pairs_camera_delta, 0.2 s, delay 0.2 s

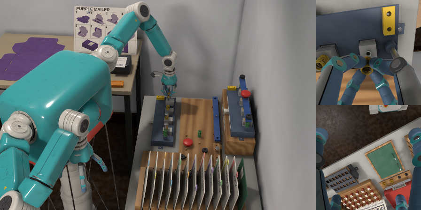R -246 218 1309, 0 78 62, 98 -12 16, 126, tips 0 -73 123, 72 0 123, 0 72 123, -72 0 123. L 59 -64 2159, 0 78 62, -55 -52 65, 12, tips 0 11 123, 13 0 122, 0 -14 123, -12 0 123. Base. Camera 1388, 1 -78 -62

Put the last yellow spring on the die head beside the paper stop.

R: position x=+0 y=+0 z=+0 | L: position x=+0 y=+8 z=+7 rotation rx=+0.1 ry=+0.1 rz=+0.0 grip=-12 thumb thumb_x=+0 thumb_y=-9 thumb_z=-5 index index_x=-14 index_y=-2 index_z=-8 middle middle_x=+2 middle_y=+15 middle_z=-9 ring ring_x=+12 ring_y=-2 ring_z=-7 | base forward=+0 left=+0 turn_left=+0.0
